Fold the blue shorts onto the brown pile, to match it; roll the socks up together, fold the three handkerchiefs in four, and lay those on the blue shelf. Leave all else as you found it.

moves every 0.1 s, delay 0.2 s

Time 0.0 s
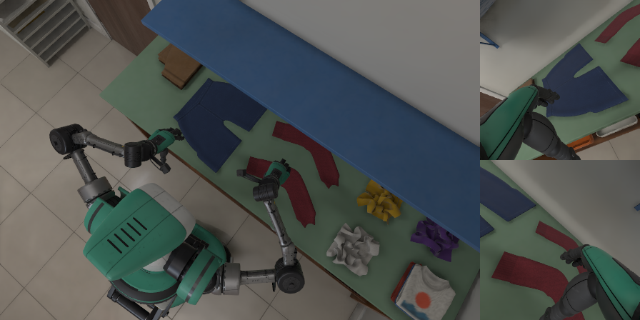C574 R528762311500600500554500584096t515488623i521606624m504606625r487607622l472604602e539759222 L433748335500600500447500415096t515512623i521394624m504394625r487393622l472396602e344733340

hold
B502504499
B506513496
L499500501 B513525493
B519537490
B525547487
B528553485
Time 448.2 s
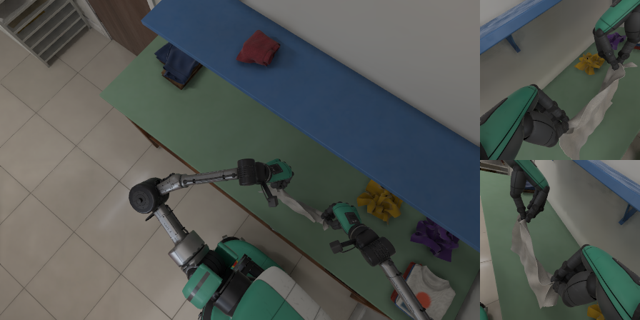C574 R568730269476597498493500600000t515542622i522549625m505542623r487547622l473549609e620692170 L532729296512597479413500450000t517460623i522451625m504453625r487453621l472451609e427714286

R503509499500503500500 L499520502500498499500
R503512499500504500500 L499525503501498499500
R504515500500505500500 L500527503501498500500
R505516502500505500500 L501526504500498500500
R506518506500505500500 L503525506500498500500
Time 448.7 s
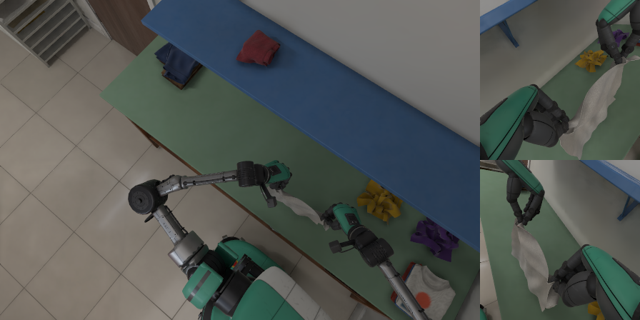C574 R569733269476597499497500600000t515542622i522549625m505542623r487547622l473549609e620693169 L532737297513597479414500448000t517460623i522451625m504453625r487453621l472451609e425718286

R509521509500505500500e500501505 L506524509500498500500e500501501
R511523513500504500500e500501508 L508523511500498500500e505498502
R513523515500504500500 L510522513
R513523516500505500500 L510522514500498500500
R513522516500505500500 L511521515501498500500
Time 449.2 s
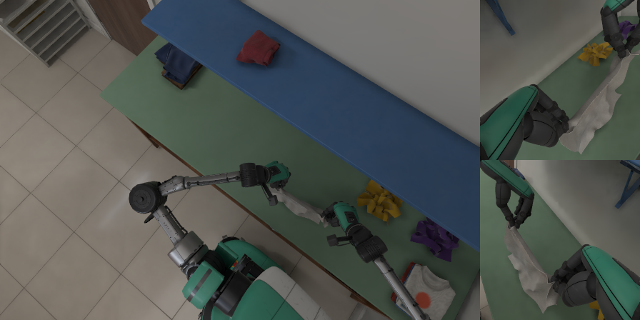C574 R573743272476597501506500600000t515542622i522550625m505542623r487547622l473549609e621694171 L535750301513597480416500446000t517460623i522451625m504453625r487453621l472451609e425720286

R513521516500504499500 L510520514501497500500
R512520516500504499500 L510519514501497500500
R512520515500505499500e497501513 L510518513501497500500
R512519515501505499500 L511518514501497500500
R513519516501504498500 L511517514501496500500
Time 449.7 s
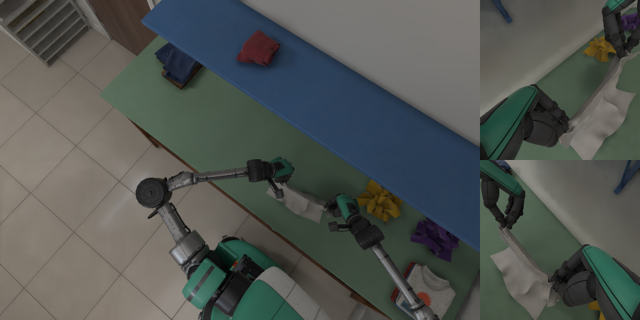C574 R579755281476597502513501599000t515542622i522550625m505542623r487547622l473549609e621697178 L540760308513597481418500442000t517460623i522451625m504453625r487453621l472451609e429719290

R513519517500504498500 L511517514501496500500e513493506
R513519516500505499500 L511517514502497501500e514493507
R513518516500505499500 L511516515502497501500
R513518516500504499500 L511516515501497501500
R513517517500504498500 L512514516501497500500
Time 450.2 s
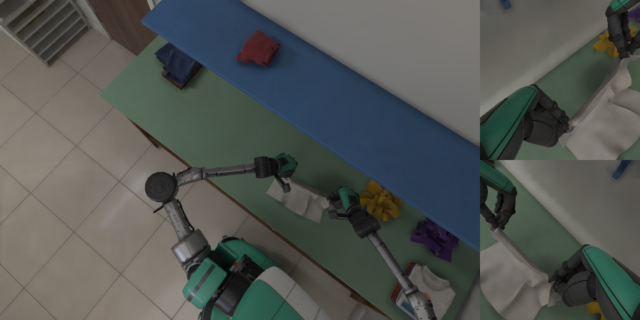C574 R586765289478598504521501598000t515543622i522550625m505542623r487547622l473549609e620700185 L546770316514598483422500438000t517460623i522451625m504453625r487453621l472451609e436717293

R513517518500504498500e494505517 L512515516501497500500
R513517518500504499500e494506517 L512515516501497500500
R514516518500504499500 L512514517501497501500
R514516518500504499500 L513514517
R514516518501503498500 L514513517502498500500
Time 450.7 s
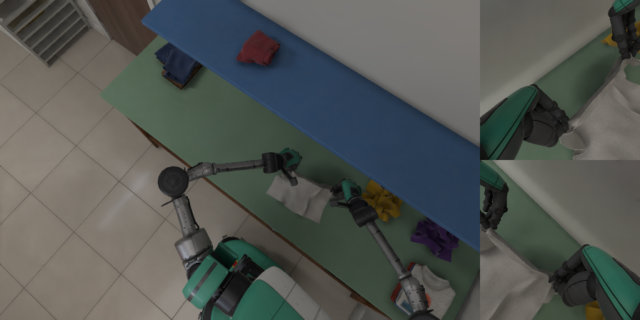C574 R594775299480598504528501596000t515543622i522550626m505542623r487547622l473549609e617705195 L553779325513598485425500434000t517460623i522451625m504453625r487453621l472451609e447717298

R514516518501503498500 L513514517502497500500
R514515518500504498500 L513513517502497501500
R514515519500504499500 L513512517e523500505
R514515519500504498500 L514512518501498501500
R515515519500504498500e489512518 L514511519502497501500
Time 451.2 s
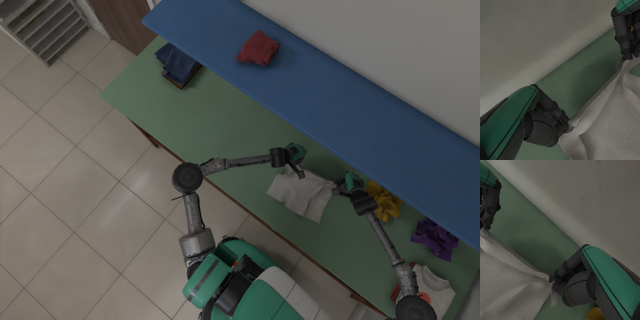C574 R601782308483598505533501594000t515543622i522550626m505542623r487547622l473549609e615710202 L560785333512598487428500431000t517460623i522451625m504453625r487453621l472451609e456718300

R515514519500504498500 L514511518502497501500
R514514519500504498500 L513511518502498501500
R512513517500503498500 L512511516
R510512514500502498500e492522512 L511509514501499500500
R509510510 L508506511501499500500
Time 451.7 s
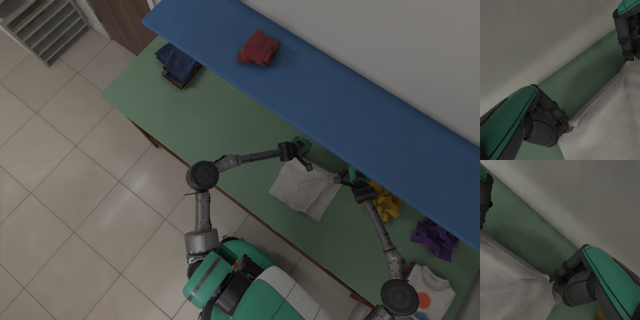C574 R608790318486599505540501592000t515543622i522550626m505542623r487547622l473549609e610718211 L567791342511599489430500429000t517460623i522451625m504453625r487453621l472451609e468720302

R507507507 L505504508
L503502504
hold
hold
hold
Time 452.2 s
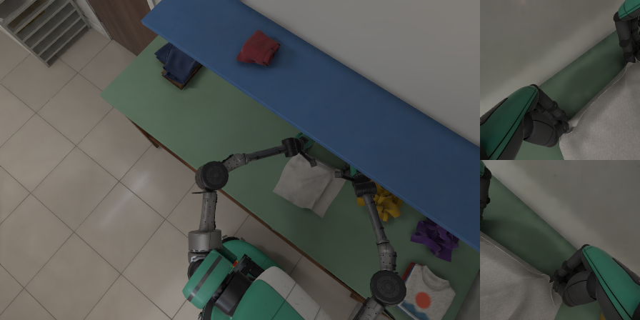C574 R612795323487599505541501591000t515543622i522550626m505542623r487547622l473549609e607726215 L571795347510599490431500428000t517460623i522451625m504453625r487453621l472451609e474723302

hold
L499500500
hold
R500500500
L499499500
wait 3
R501500500t505530483 Lt504466481
R502500501t504522488i497483491m500500498r500504501l498504501 L500500501t502473487i497516492m500505496r500495501l499495501
R503500501t501501499i499505500m499514502r499515501l498513501 L500500503t499496497i499496499m499489499r499483502l498484501
